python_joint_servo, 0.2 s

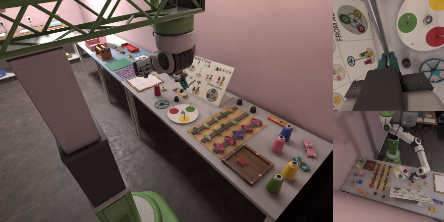R joints -94 65 97 63 -95 -72 118, 688 381 129, 22 -34 -92, -97 -13 -19, 11. Torso joints 597. Base. Camera -71 -559 851, 41 68 -61, 82 -57 -8
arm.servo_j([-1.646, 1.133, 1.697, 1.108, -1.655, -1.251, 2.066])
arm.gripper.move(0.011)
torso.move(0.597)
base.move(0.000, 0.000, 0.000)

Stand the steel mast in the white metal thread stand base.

arm.servo_j([-1.676, 1.108, 1.690, 1.119, -1.752, -1.377, 2.089])
arm.gripper.move(0.000)
